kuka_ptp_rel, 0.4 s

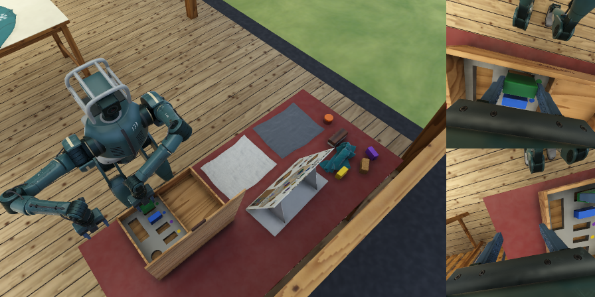R joints 127 67 -111 110 108 -97 42, 398 -323 179, 0 0 -100, 0 100 0, 76. L joints 114 -4 -110 90 -65 69 -94, 376 -95 77, 1 0 -100, -1 100 0, 63. Torso joints 288. Base. Camera 1143 -183 1485, -46 34 -82, 63 77 -3

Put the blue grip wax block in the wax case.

L: PTP_REL {A1 -0.58, A2 -0.30, A3 -0.40, A4 -0.27, A5 -0.45, A6 -0.41, A7 0.05}
L: GRIP(59.7)
